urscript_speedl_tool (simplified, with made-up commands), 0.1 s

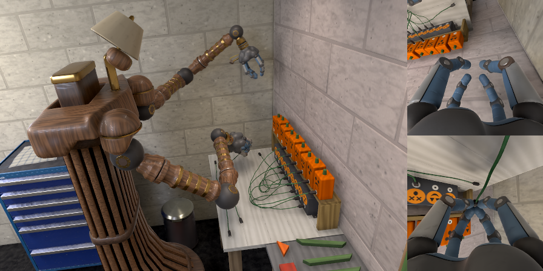R 175 868 1534, 59 60 53, -14 -58 81, 4, tips 0 -17 176, 17 3 176, 3 7 171, -8 -3 171. L 289 488 1762, 42 90 -8, -50 31 81, 34, tips 0 27 179, 27 0 178, 0 -27 179, -27 0 179. Base. Camera 986, -5 44 89, 99 10 0

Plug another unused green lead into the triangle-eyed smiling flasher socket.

right: speedl(in_tool([-0.082, -0.151, 0.107, 0.36, -0.38, 0.43]), a=5)
right: rq_move(255)
right: set_thumb([0.000, 0.000, 0.000])
right: set_index([0.000, 0.000, 0.000])
right: set_middle([0.000, 0.000, 0.000])
right: set_ring([0.000, 0.000, 0.000])
left: speedl(in_tool([0.000, 0.000, 0.000, 0.00, 0.00, 0.00]), a=5)
left: rq_move(210)
left: set_thumb([0.000, 0.000, 0.000])
left: set_index([0.000, 0.000, 0.000])
left: set_middle([0.000, 0.000, 0.000])
left: set_ring([0.000, 0.000, 0.000])
set_base([0.000, 0.000, 0.00])
